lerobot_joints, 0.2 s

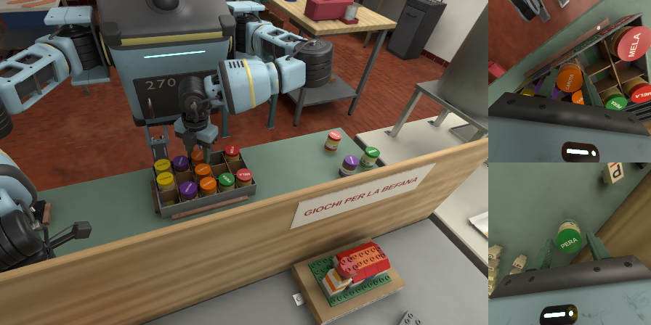R joints 117 34 -102 57 -82 82 -113, 643 -329 65, 1 0 -100, 71 70 1, 61. L joints 122 14 -101 116 94 -78 56, 354 3 72, 0 0 -100, 71 71 0, 45. Torso joints 433. Base. Camera 917 -95 631, -64 28 -72, 35 94 6
{"right_j1.pos": 116.9, "right_j2.pos": 34.4, "right_j3.pos": -102.1, "right_j4.pos": 57.0, "right_j5.pos": -82.2, "right_j6.pos": 82.4, "right_j7.pos": -112.6, "right_grip.pos": 55, "left_j1.pos": 122.0, "left_j2.pos": 14.3, "left_j3.pos": -100.8, "left_j4.pos": 116.3, "left_j5.pos": 93.6, "left_j6.pos": -78.5, "left_j7.pos": 56.0, "left_grip.pos": 41, "t1.pos": 433.1, "forward.pos": 0.0, "left.pos": 0.0, "turn_left.pos": 0.0}

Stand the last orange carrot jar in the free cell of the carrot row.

{"right_j1.pos": 116.5, "right_j2.pos": 34.2, "right_j3.pos": -102.2, "right_j4.pos": 56.8, "right_j5.pos": -82.3, "right_j6.pos": 82.2, "right_j7.pos": -112.7, "right_grip.pos": 55, "left_j1.pos": 120.9, "left_j2.pos": 14.1, "left_j3.pos": -101.7, "left_j4.pos": 116.1, "left_j5.pos": 92.2, "left_j6.pos": -77.9, "left_j7.pos": 56.1, "left_grip.pos": 37, "t1.pos": 433.2, "forward.pos": 0.0, "left.pos": 0.1, "turn_left.pos": 0.0}
